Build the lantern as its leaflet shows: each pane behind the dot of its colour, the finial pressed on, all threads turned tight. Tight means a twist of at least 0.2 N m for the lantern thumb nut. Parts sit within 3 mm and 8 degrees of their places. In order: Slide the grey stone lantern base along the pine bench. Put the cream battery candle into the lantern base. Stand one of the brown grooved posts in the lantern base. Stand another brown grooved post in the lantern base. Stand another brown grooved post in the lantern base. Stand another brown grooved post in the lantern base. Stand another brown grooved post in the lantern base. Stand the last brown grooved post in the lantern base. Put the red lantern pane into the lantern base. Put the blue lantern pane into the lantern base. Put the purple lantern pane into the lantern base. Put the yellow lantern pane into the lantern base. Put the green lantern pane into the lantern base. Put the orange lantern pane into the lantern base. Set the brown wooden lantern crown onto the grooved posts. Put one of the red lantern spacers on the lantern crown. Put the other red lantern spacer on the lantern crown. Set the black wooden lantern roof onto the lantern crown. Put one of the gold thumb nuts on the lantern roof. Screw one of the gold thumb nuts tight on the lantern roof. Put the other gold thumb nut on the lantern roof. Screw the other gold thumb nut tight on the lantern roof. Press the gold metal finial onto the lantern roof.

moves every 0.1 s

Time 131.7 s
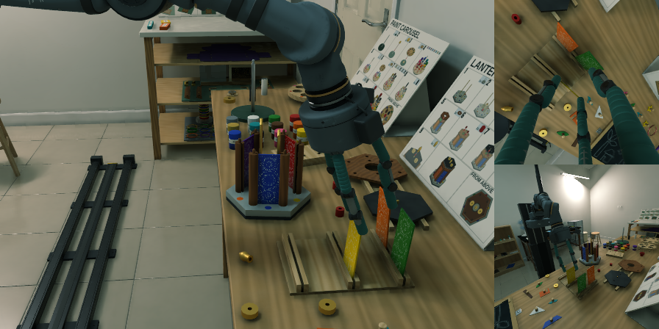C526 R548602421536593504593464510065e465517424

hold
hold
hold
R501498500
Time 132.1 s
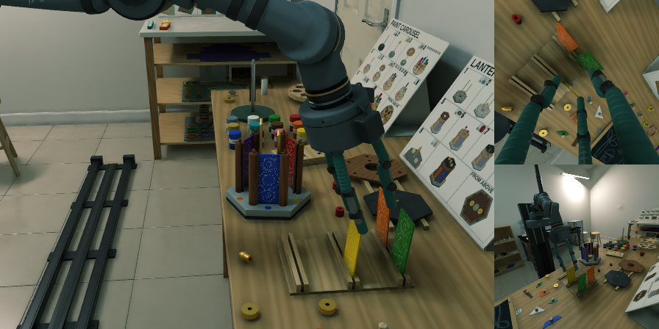C526 R548602421536593504593464510063e465517424

R501491500
R501482501
R498472507501501499500
R495465514501503498500
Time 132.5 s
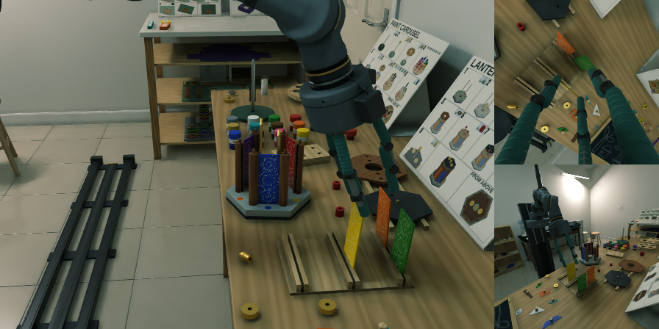C526 R548593423538593504592462508063e464511425

R491462525501507498500
R487464533501510499500
R485467538500512500500
R484469540500513501500
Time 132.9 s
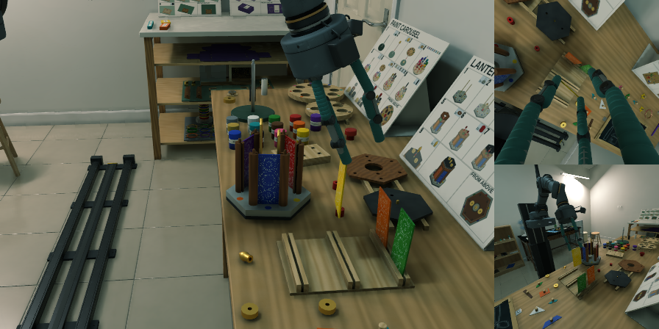C526 R543577438540592500591460494063e458492437

R483472542501513501500
R483474542501514500500
R482477543500515500500
R482479544500515501500
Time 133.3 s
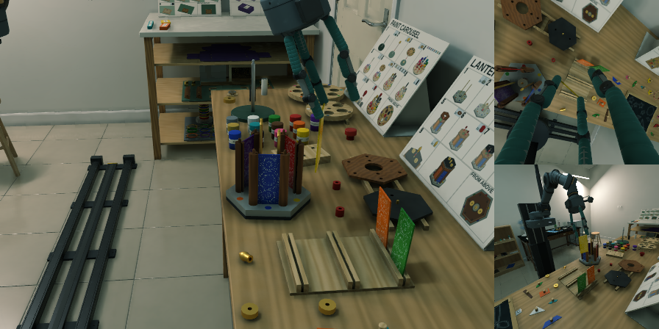C526 R535566456539592493588460474063e450482453

R482483542499515501500
R484487539499514500500
R487492534499512500500
R489497527499511500500
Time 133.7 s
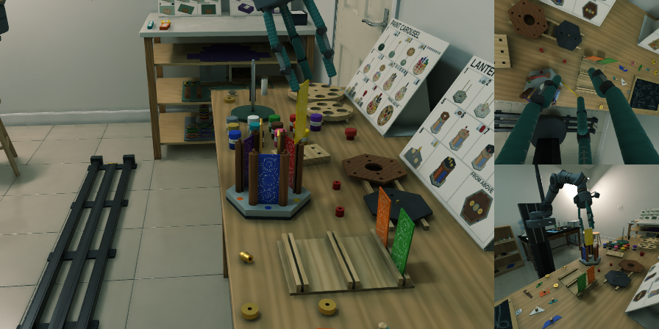C526 R528561472537592484581460457063e445481468

R492504520498509500500
R494509514498506501500
R497510508499503501500
R499510502
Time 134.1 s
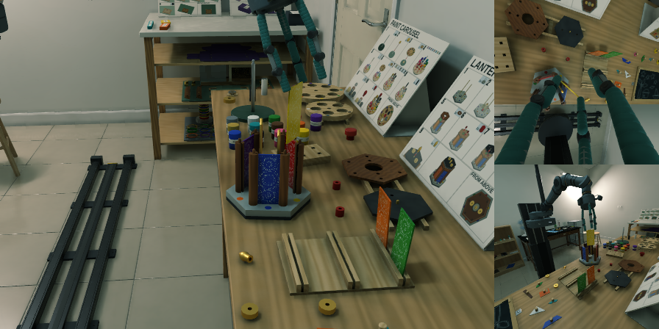C526 R526564477535591479578459452063e445484475

R500506500
R500502500500500500500
hold
hold
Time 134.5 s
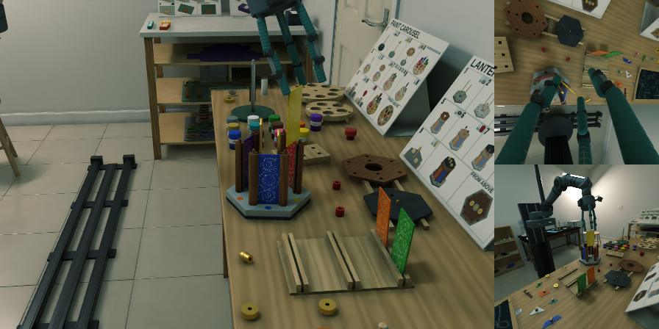C526 R526565477535591479578459452063e445485475

hold
hold
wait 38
R499500500499502499500
R499500500498503499500
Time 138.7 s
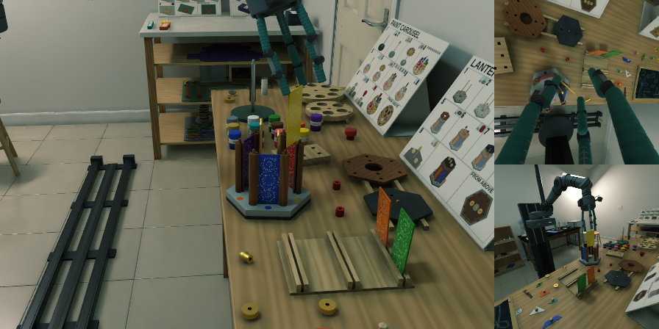C526 R525565477535591478576458451063e445485475

R499502501
R500504500
R500506499
R500506499
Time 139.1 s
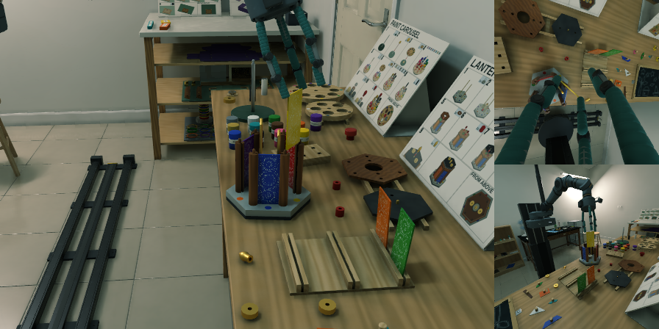C526 R525567477535591476576458451063e445486476

R500505501
R500505501
R500505500
R500505499
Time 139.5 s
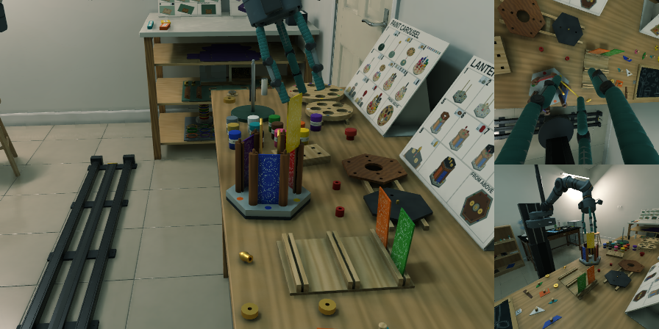C526 R525570477535591476576458451063e446487477

R500504500
hold
hold
hold
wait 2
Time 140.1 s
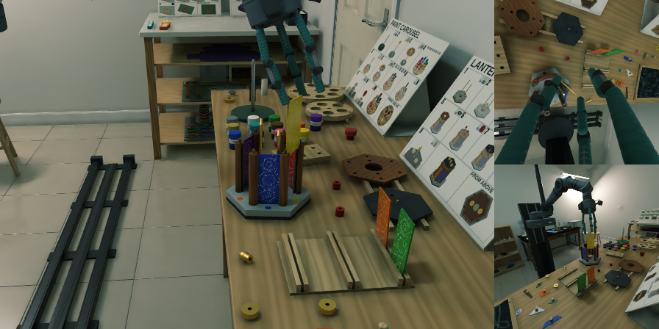C526 R525570477535591476576458451063e446487477

R500507500
R500515500
R500523500
R500526500
